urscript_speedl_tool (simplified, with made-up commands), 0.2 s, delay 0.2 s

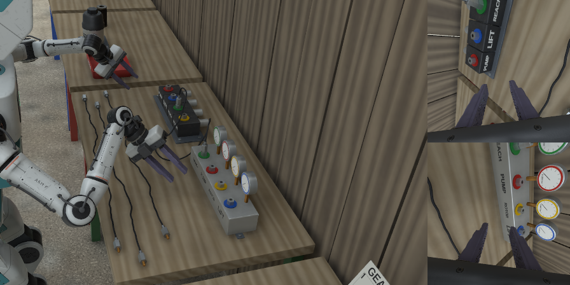R -29 1015 1340, 69 72 -3, 72 -69 -5, 46. L -252 1014 1939, 49 76 43, -51 65 -56, 46. Base. Camera 1144, 5 55 83, 100 -9 0

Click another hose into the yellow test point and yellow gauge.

right: speedl(in_tool([-0.102, -0.034, 0.015, 0.24, -0.50, -0.39]), a=5)
right: rq_move(163)
left: speedl(in_tool([-0.106, 0.036, 0.008, -0.26, -0.52, 0.38]), a=5)
left: rq_move(163)
set_base([0.000, 0.000, 0.00])
